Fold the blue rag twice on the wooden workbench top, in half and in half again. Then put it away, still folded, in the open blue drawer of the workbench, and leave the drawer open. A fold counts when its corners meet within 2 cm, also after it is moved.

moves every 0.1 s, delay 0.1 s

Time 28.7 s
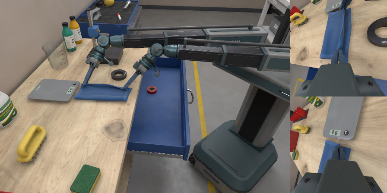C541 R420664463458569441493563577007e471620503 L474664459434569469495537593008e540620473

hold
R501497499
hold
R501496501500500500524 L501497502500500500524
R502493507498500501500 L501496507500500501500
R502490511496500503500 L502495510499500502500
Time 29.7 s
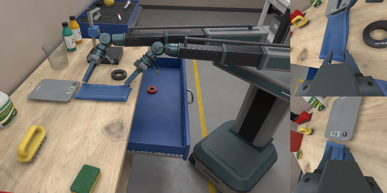C541 R421661466456564437491567574039e473620508 L474662462432566468493538592040e542620477

R506485503498499509500 L510485490494505505500
R511487501502497513496 L517486475491510503500
R516492498509496516500 L526491456488516499500
R520497494515496518493 L532496444487520496500
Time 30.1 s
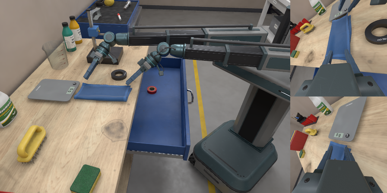C541 R423656467450556435481566572039e480620510 L478657458425558468498546589040e550620473

R521499493518496518500 L535498439486521495500
R521500494520495517493 L535498440485521495500
R522500494521494516500 L535498440485521496500
R523500493522495516496 L535498440485521496500
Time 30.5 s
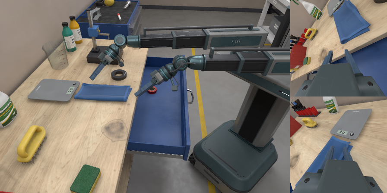C541 R431656465439557445461538584030e495620502 L492656432421558480527562573040e567620445

R524500492524495515500 L534499440484521497500
R524500492525494514496 L534499440484521498500
R526501492528493514500 L534499440484521498500
R528501491531492513496 L534499441484521499500
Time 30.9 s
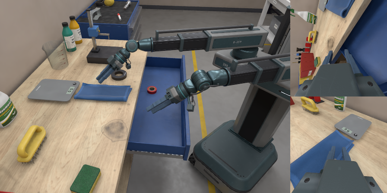C541 R441657462429559461449496586022e510620492 L507657405419558492549575545040e582620416

R530501491534491511500 L533498443485520500500
R531501491536491509495 L530498447486519500500
R532501491538490507500 L525499456488516500500
R531501491537490504497 L520499465490513500500
